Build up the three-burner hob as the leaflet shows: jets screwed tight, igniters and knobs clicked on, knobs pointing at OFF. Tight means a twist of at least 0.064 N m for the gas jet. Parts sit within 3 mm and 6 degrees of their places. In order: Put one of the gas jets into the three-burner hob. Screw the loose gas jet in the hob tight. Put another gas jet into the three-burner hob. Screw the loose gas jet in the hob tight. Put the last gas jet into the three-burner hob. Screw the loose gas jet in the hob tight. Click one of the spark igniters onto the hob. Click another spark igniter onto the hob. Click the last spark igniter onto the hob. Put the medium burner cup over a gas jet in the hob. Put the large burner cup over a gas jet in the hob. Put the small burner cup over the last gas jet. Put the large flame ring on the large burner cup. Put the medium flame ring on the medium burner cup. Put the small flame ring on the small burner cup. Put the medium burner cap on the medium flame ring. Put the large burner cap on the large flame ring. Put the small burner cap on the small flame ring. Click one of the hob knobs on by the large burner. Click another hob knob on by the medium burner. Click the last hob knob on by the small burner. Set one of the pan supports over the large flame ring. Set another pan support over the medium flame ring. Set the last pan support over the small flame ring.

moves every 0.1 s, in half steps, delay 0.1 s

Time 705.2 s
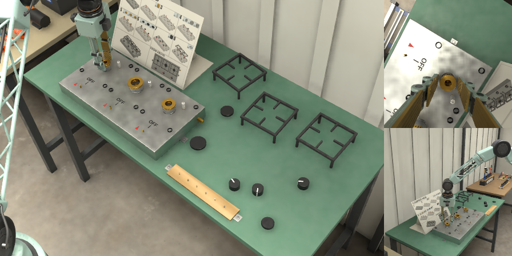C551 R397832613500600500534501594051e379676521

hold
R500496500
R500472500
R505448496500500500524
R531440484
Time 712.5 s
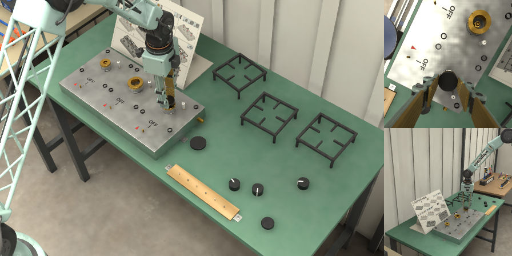C551 R461826553500600500538500592049e417654486

R500512500
R501514503
R500510500
R500506500
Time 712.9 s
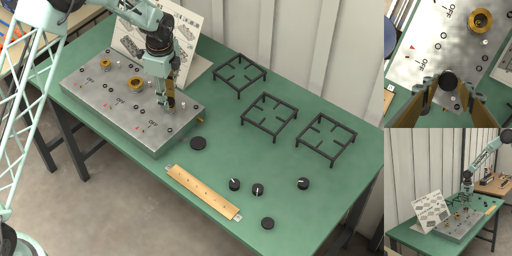C551 R461828554500600500538500592049e418656487

hold
R500502500
hold
hold
hold
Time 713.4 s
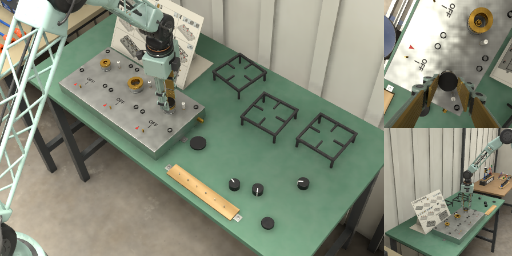C551 R461828554500600500538500592049e418656488

R500502500500500500512
hold
hold
hold
R501486498
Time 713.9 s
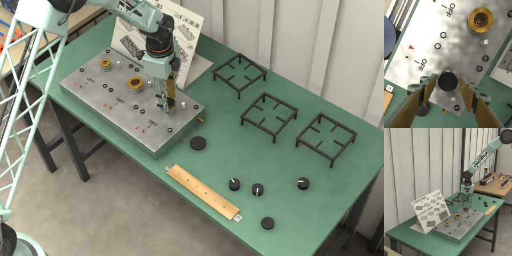C551 R461829554500600500538500592061e418656488

R503462495
R518458478500500500523
R539478451
R557504430
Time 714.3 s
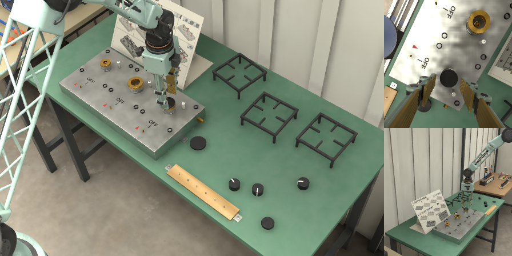C551 R462823552501600500538500592070e417652484

R562514421
R561520423
R557524427
R550532434
